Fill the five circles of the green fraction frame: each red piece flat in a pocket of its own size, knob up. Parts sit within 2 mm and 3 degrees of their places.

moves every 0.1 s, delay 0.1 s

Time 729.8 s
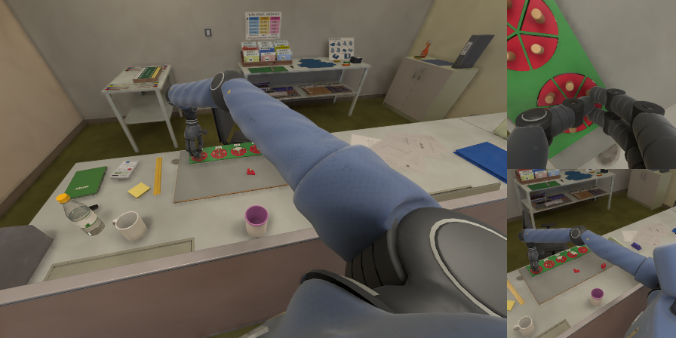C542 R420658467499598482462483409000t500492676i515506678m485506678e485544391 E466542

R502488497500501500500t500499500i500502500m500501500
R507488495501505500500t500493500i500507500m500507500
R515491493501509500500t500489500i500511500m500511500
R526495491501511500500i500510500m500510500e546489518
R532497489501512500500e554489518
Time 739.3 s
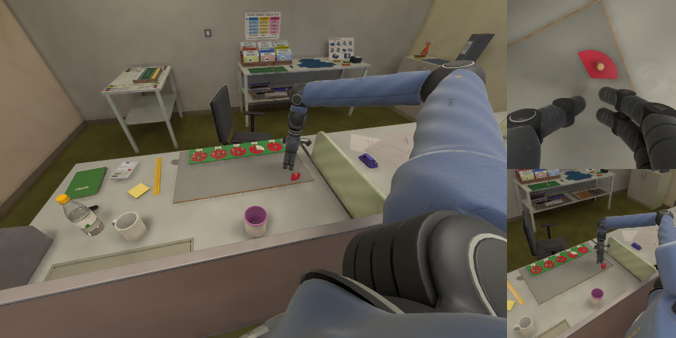C542 R551655437497600495472494404015t500481676i515519679m485518678e635537374 E466542

R510506491
R503505496
hold
hold
hold
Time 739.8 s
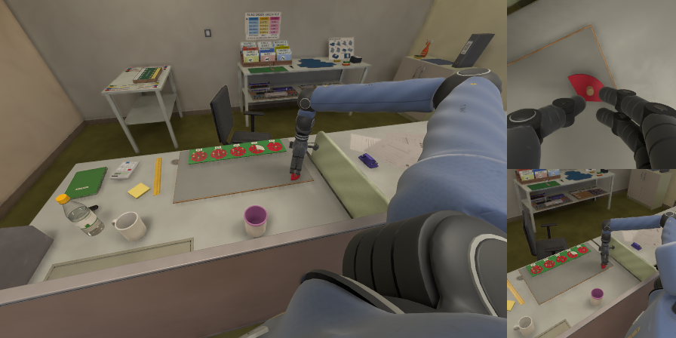C542 R556657434498600494473494404015t500481676i515519679m485518678e637539373 E466542

hold
hold
R499498499
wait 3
R500505499
R499512500500499500500
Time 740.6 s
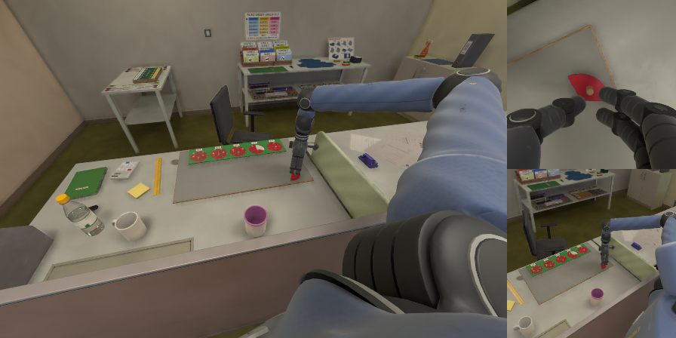C542 R555657434498600494473494404015t500481676i515519679m485518678e637539373 E466542

R499513499
R500511498t500504500i500495499m500496500
R500506499i500494499
R500502499t500504500m500495500
R500500499t500504500i500495500m500495500
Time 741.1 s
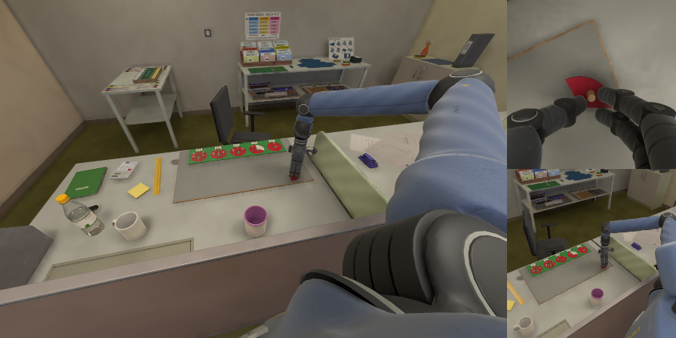C542 R555664434498600494474493404008t500484676i515514678m485515678e635540374 E466542

Rt500504500i500496500m500495500
Rt500499500i500501500m500495500
R500498498t500501500i500499500m500499500
R500493498t500504498i500496498m500499499
R499487500500499499500
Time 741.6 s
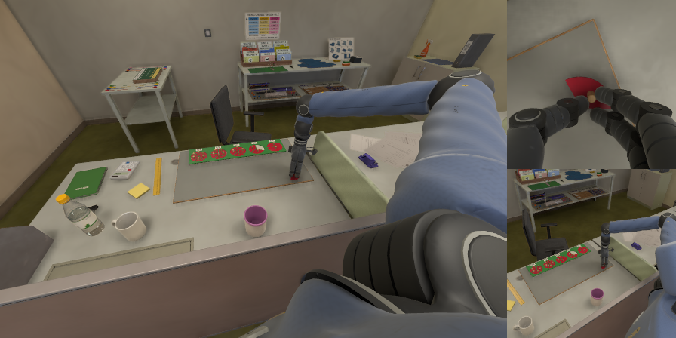C542 R556664434498600494474493404003t500486677i515514678m485509678e636540374 E466542

R497478503499495499500m500499499e493492505
R493473507499490499500e488486508
R487480515499486499500
R482490522499483498500i500495499
R479496526499483498500
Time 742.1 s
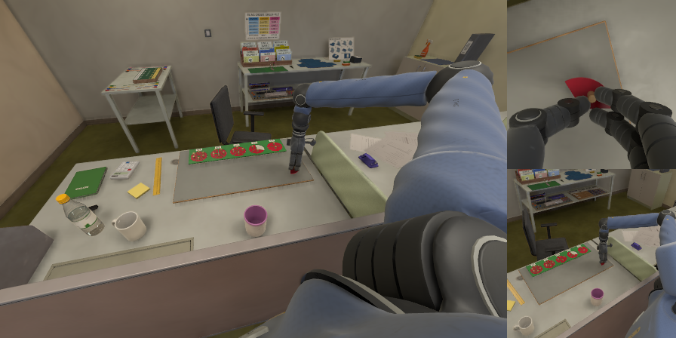C542 R550653441501600492494492400001t500487676i515513678m485508677e626533380 E466542

R478498527499483498500
R478498527500482498500
R478498526500482498500e459491521
R479498526500483499500e458492520
R478497528501483499500e458493518
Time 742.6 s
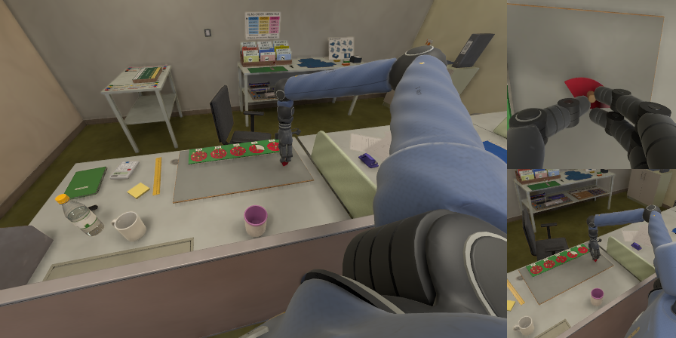C542 R540654455507599491524490403001t500487676i515513679m485508677e604528392 E466542

R478498528501482498500
R479498526501482498500
R478498526501483498500
R479498527501483498500
R478498527501483498500
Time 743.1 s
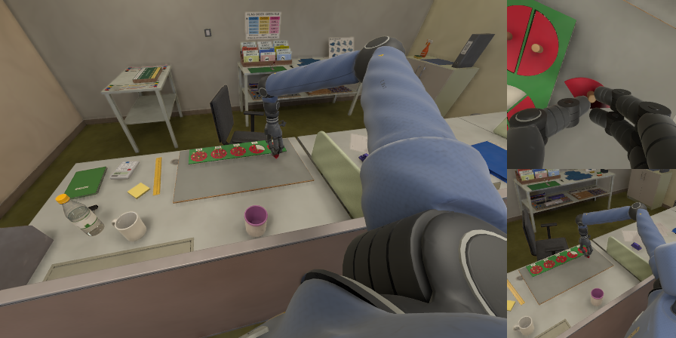C542 R528653471513599494555488417001t500487676i515513679m485508677e581526400 E466542

R478498526501483498500
R478497527502482498500
R479497527502482498500e456502507
R479498525502483498500e458506506
R479498525502483498500e465516505
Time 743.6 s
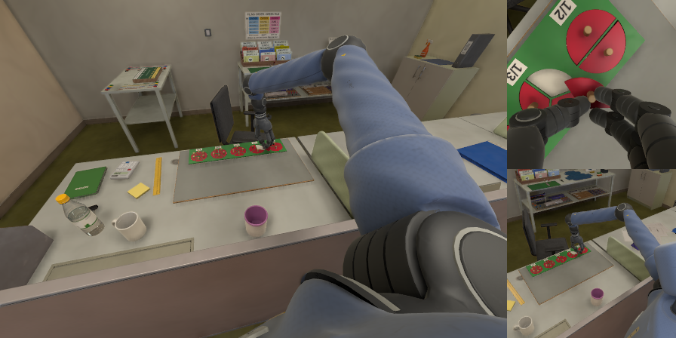C542 R517653487517598500579486440001t500487676i515513679m485508677e559526404 E466542

R485502519502484498500e475518504
R490506512501485499500e484517503
R494509505501491500500e490517503
R499510500501497500500e496516502
R500505499e498512501
